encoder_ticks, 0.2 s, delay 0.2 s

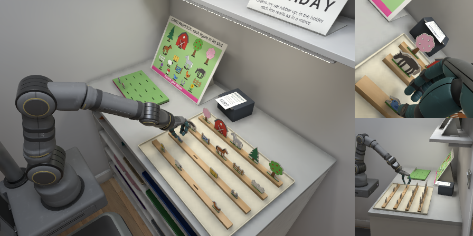R joints 24 7 6 117 35 19 -46, 508 -94 59, 9 0 -100, 100 -2 9, 15, tips 13 26 105, 17 53 105, 3 53 105. Torso joints 455. Base. Camera 110 -638 769, 43 59 -68, 80 -59 -1
2319,2128,2119,3376,2444,2262,1522,15,13,26,105,17,53,105,3,53,105,455,0,0,2048

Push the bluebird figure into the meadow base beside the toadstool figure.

2337,2165,2145,3392,2505,2210,1459,14,13,25,105,17,52,105,3,53,105,455,0,0,2048
